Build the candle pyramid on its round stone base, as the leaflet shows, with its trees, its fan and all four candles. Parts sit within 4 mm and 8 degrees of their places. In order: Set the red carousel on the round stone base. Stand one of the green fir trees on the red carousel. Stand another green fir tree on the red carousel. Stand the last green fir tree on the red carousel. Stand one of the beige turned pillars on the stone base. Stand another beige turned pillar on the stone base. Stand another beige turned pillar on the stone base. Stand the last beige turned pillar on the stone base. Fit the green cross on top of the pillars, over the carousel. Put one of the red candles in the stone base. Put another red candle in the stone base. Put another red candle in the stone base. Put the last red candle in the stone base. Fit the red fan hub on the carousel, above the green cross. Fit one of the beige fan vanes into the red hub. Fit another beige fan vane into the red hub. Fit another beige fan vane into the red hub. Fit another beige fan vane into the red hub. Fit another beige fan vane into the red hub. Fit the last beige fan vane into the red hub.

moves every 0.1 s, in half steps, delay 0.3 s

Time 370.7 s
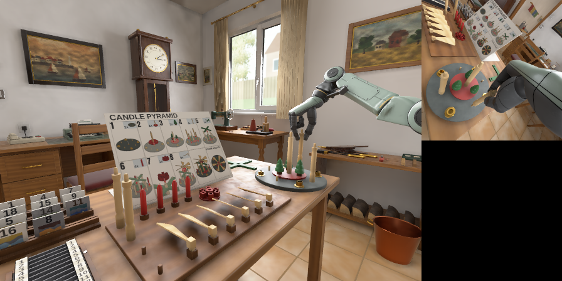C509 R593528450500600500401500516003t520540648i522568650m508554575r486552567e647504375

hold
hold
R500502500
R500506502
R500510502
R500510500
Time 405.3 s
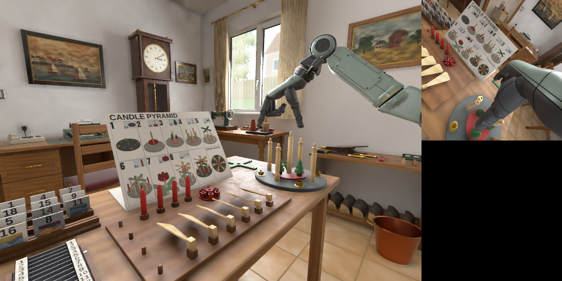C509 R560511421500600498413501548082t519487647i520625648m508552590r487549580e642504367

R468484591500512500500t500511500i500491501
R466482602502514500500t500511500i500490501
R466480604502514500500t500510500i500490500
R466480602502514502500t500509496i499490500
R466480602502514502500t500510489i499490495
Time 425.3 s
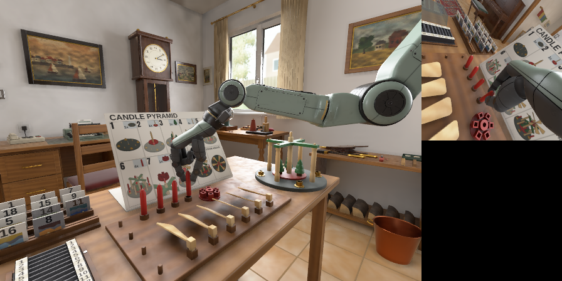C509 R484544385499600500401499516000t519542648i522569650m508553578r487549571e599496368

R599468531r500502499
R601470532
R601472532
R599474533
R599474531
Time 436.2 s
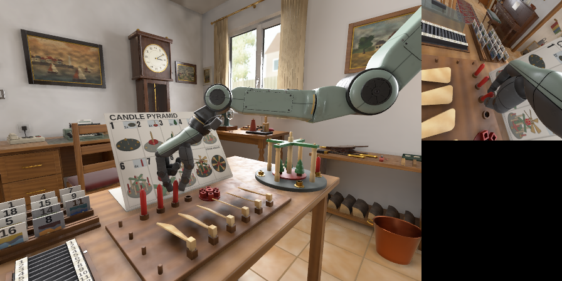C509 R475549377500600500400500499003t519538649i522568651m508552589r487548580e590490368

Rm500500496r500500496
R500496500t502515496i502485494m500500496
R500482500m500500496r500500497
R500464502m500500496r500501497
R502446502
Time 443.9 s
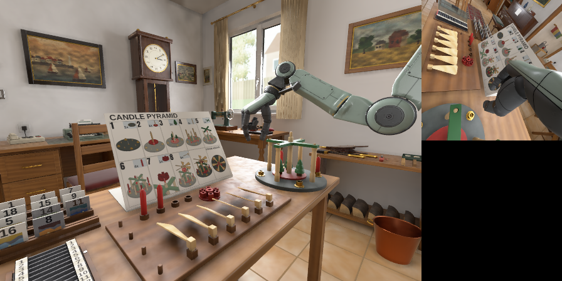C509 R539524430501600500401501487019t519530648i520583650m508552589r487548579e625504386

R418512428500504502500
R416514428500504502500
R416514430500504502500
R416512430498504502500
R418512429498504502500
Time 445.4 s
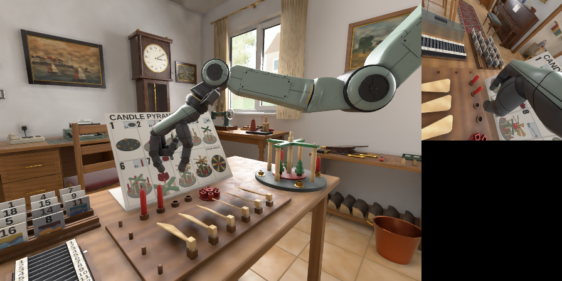C509 R472536373501600500400501497018t519530648i520583650m508552589r487548579e588489367

R498508500
hold
hold
hold
hold
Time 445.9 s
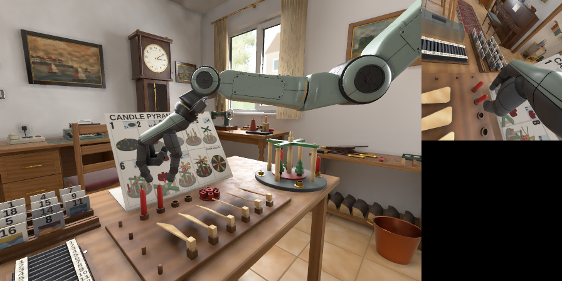C509 R467540370500600500400500498018t519530648i520583650m508552589r487548579e583484365

R500512500t500502500i500496500
R500526498t500504500i500495500
R500536498i500494500
R498536500t500503500i501494500
R500528500t500503500i501494500
R500516500t500503500i501494500
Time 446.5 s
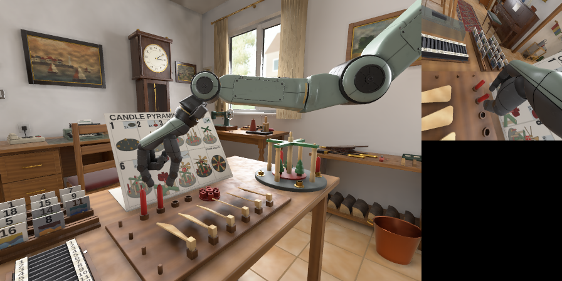C509 R467544369500600500400500498014t519533648i520579650m508552589r487548579e583484365

Rt500503500i501494500
R500500500t500503500i501494500
Rt500504500i501494500
Rt500504500i500496500
Rt500503499i500495498
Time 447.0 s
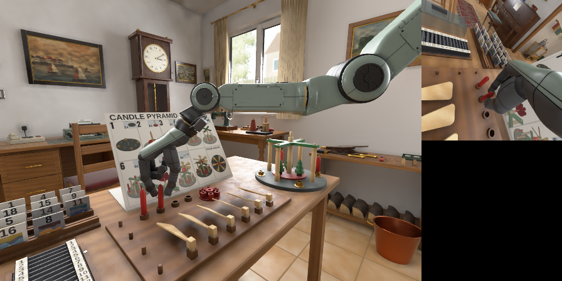C509 R467549369500600500400500498005t520537648i522570650m508552589r487548579e582484365

Rt501509497i502489495m500500497r500501497
Rt502515495i503484493m500500496r500500496
Rt502516495
Rm500500496r500500497
Rm500500496r500500497
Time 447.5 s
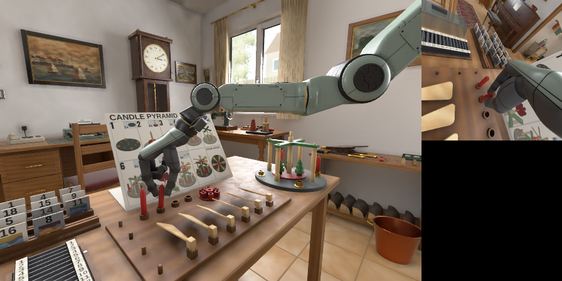C509 R467549369500600500400500498002t520538648i522566650m508552587r487549578e582484365

R500496500m500500496r500500497
R500482500m500500496r500501497
R502466502m500500496r500501497
R511454504
R522450508500498500500m500501497r500501497
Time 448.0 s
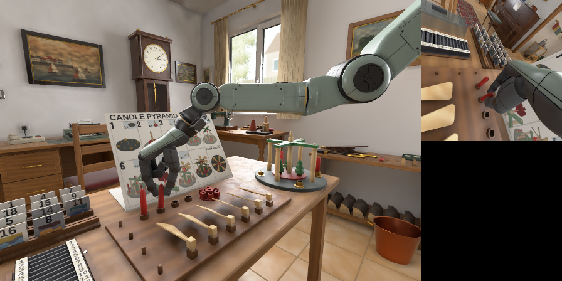C509 R467549369500600500400500498001t519539648i522566650m508552581r487548572e582484365

R550466517500494500500
R574484529500492498500
R592494536500492498500m500501499r500502499
R598496537500492500500
R602500538500490498500
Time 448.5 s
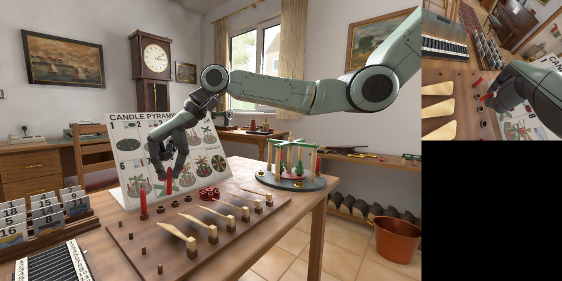C509 R475538372499600501400499496002t519539648i522566650m508554576r487550568e588489366

R603500540500490498500
R603500540500490498500
R602500538499490496500
R601500539499490496500
R601500539500490498500
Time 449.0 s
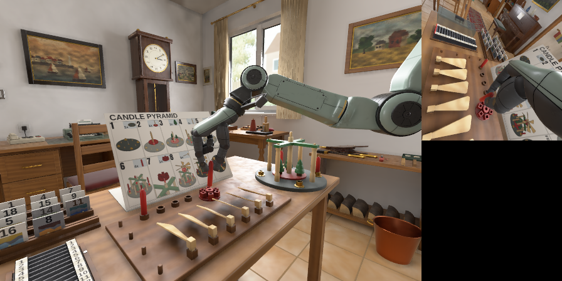C509 R502537382498600501401498487002t519539648i522566650m508554576r487552567e610502368

R603500540500490498500
R603500540500490498500
R603502540500490498500
R602502538500490498500
R601500539502490498500
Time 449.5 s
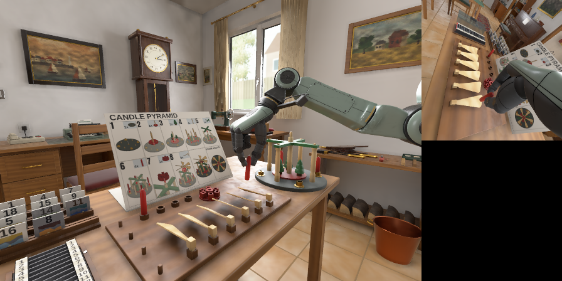C509 R532536393498600501403498477002t519539648i522566650m508554576r487552567e633510368

R601500539502492498500
R601502539499492496500
R599504539499490496500
R583514532500492498500
R559528524500494498500
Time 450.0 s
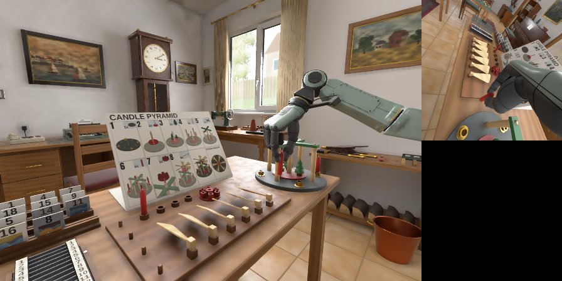C509 R558536402498600501405498470002t519539648i522566650m508554576r487552567e645512364

R533532514
R513528506
R502518502
R500506500
hold
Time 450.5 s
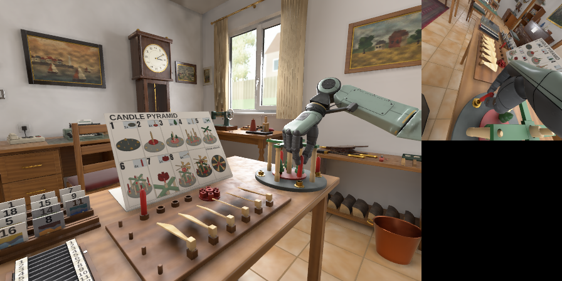C509 R574541408498600500407498465002t519539648i522566650m508554576r487552567e651513360

Rt503516496i502486495
hold
hold
hold
hold
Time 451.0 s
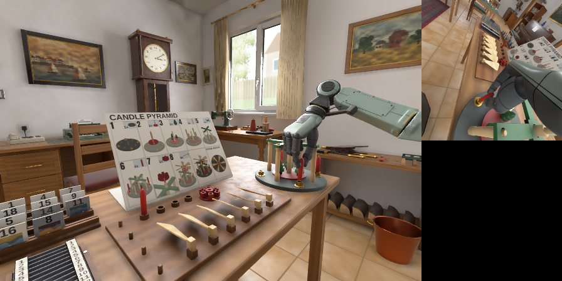C509 R574543408499600501406499465002t519539648i522567650m508554576r487552567e652513359

R498502500502500498500
R496502499501500494500
R496504499501500494500
R498506500
R500508500
R502510500
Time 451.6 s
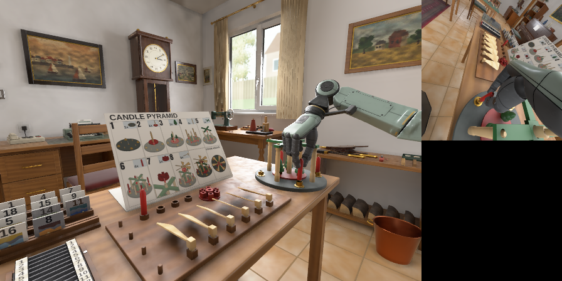C509 R574543408502600501406502465002t520540648i522567650m508554576r487552567e651513360

R502510500
R500510500
R498510500
R500510500
R500510500
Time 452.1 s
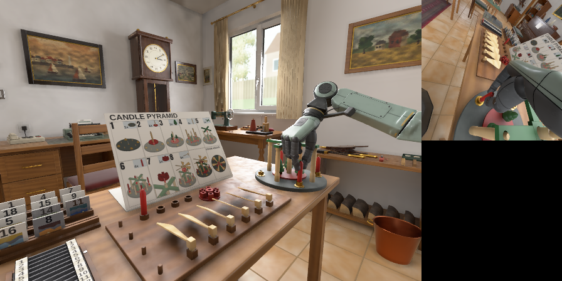C509 R574546408503600501407503465002t520540648i522567650m508554576r487552567e651513360

R500508500
R500504500
hold
hold
R500500500t502509497i502489496
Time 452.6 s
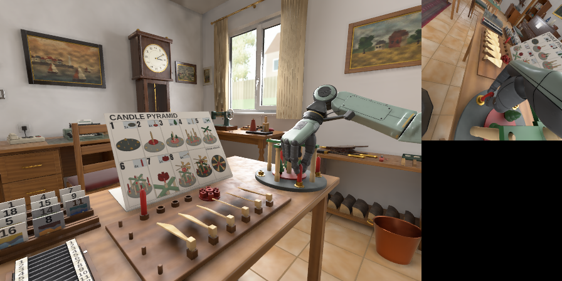C509 R574548408503600501407503465002t520540648i522567650m508554576r487552567e652513359

Rt500502499i500497499
Rt500499500i500501500
hold
Ri500501500
Rt501499500i500501500
R500498500t501500500
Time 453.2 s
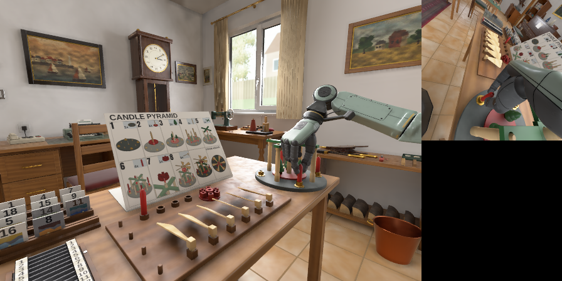C509 R574548408502600501407503465004t519538648i522569650m508554576r487552567e652513359

R500488500t500497500i499503500
R500472500t500494500i499509500m500498504r500498504
R496458499t500490500i499512499m500499504r500497507
R485446495500502500500t500493500m500499509r500497508
R460454483500506500500t500497500i499505500m500500505r500499507
R428474470500510500500t500501500r500500505
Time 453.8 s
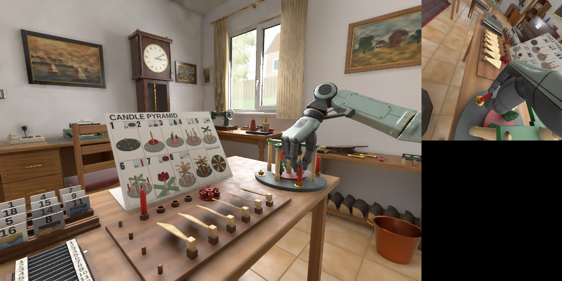C509 R574544408502600501406503465012t520533648i521575650m508553578r487551570e651513360

R408490462500512500500m500500503r500500503
R403496459498512500500
R405498458498512502500r500500501
R405498460501512504500m499500503
R403500461501512504500
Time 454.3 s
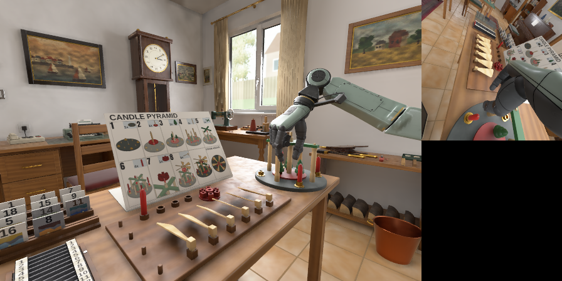C509 R559536403503600502404503471019t520529648i520583650m508553584r487549579e645512364

R403500459498514502500
R403500459498514502500m500500501
R403500461500512502500m500500501
R405500460501512504500
R405498460499512504500
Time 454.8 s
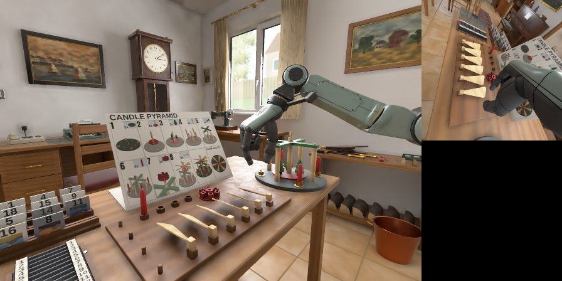C509 R533535392503600501402503483019t520530648i520583650m508552588r487549580e632510367

R405498458499512504500
R403500461500514502500
R403500461500514502500
R403498461501512504500
R405500460501512504500
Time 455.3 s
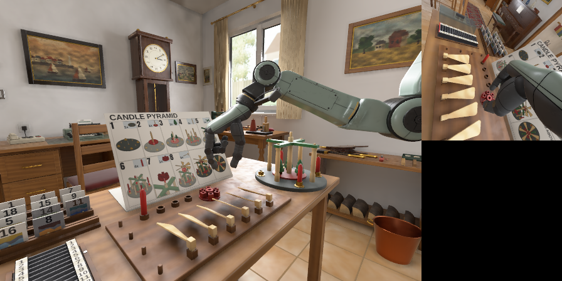C509 R506535381502600500400502494019t520530648i520583650m508552589r487549580e614504367

R405500460501512504500
R408502462501512504500
R412504463500512502500
R423508467500512502500
R434514473501510504500
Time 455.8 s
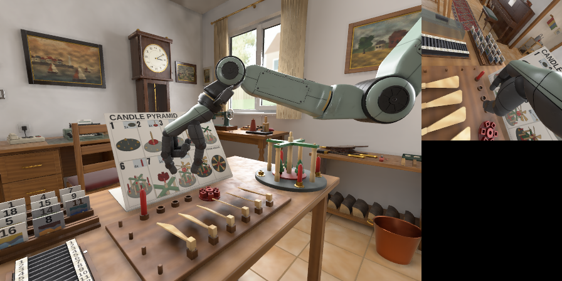C509 R477535369501600500400501507019t520530648i520583650m508552589r487549580e589490363

R454518484
R476518492500502502500
R490514500500502502500
R498508500
hold
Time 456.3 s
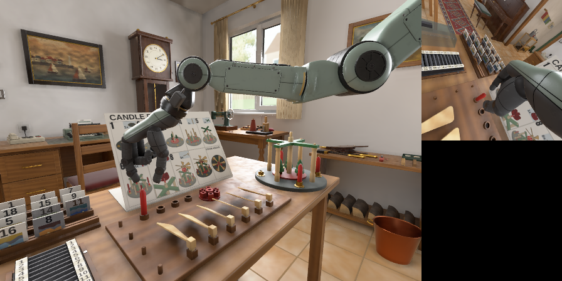C509 R460538362501600500401501515019t520530648i520583650m508552589r487549580e576478359

hold
hold
R500512500t500501500i500498500
R500526500t500504500i501495500
R500536500
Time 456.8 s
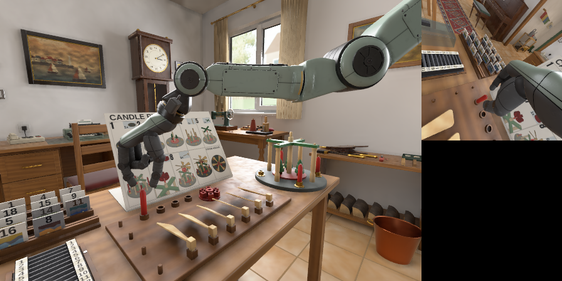C509 R459540361500600500401500516019t520530648i520583650m508552589r487549580e575477359

R500538500t499504500i500495500
R500532500t500503500i500495500
R502520500t500503500i500495500
Rt500503500i500494500
Rt500504500i501494500
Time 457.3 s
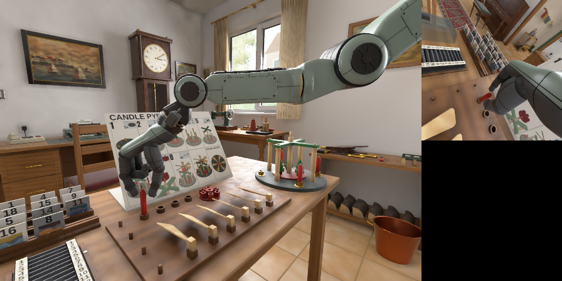C509 R459547361500600500401500516012t520534648i521578650m508552589r487549580e574476359

Rt500504500i501494500
R500500500t500504500i501494500
Rt500501500i500498499
Rt500506498i501493497m500500499r500500499
Rt501513496i502487495m500500496r500500496
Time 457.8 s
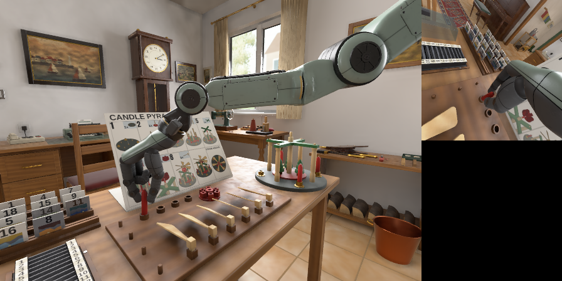C509 R459550361500600500401500516003t520538649i522570651m508552589r487549580e574475359

Rt502516495i503484494
Rm500500496r500500496
Rt502516495m500500496r500500497
R500496500i502484494r500500497
R500482500m500500496r500501497
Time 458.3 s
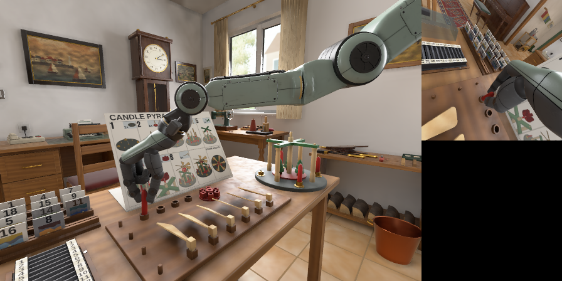C509 R459550361500600500401500516001t520540648i522568650m508552586r487549576e574475359

R502466502
R510454508m500500496r500501497
R522450518500498500500
R541464535500494500500m500500497r500501497
R558484550500494500500m500501497
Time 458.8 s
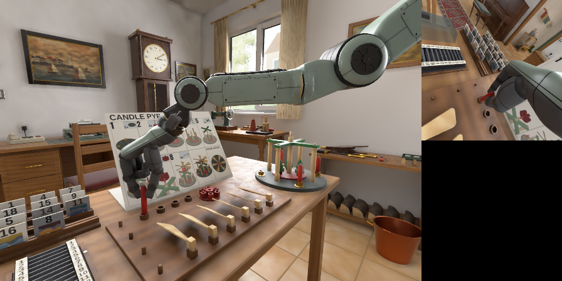C509 R459546361500600500401500516001t520540648i522568650m508553581r487550572e575476359

R570494560500492498500
R577496567500490498500
R582498572500490498500
R587500574500490498500
R587500574500490498500
